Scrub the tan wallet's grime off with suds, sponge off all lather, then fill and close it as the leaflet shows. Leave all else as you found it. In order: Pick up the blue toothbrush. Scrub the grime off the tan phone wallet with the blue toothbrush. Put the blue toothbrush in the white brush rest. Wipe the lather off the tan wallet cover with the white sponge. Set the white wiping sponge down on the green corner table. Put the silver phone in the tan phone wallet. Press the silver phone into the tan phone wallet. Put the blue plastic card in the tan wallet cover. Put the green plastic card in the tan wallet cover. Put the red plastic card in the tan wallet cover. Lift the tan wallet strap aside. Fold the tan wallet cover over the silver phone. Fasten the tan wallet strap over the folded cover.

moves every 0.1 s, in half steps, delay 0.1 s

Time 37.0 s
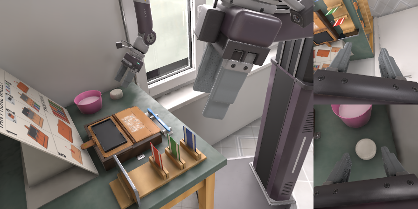C533 R443611457441572464447499585065e487501478 L513545315468595499505500400059e554438354

R478534489
R490516494 L504496501
hold
hold
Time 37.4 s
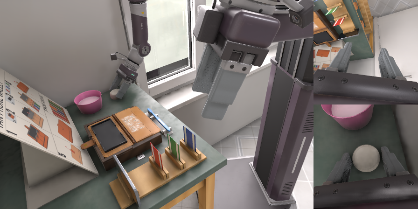C533 R437620453441572464447499585065e487510474 L513545315468595499505500400059e554438354

hold
R500498503499500501461
hold
hold
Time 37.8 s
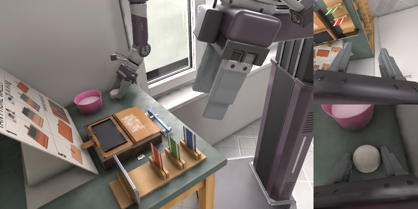C533 R437620453440571464447499585048e487510474 L513545315468595499505500400059e554438354

R503500500
hold
hold
hold
R503474497
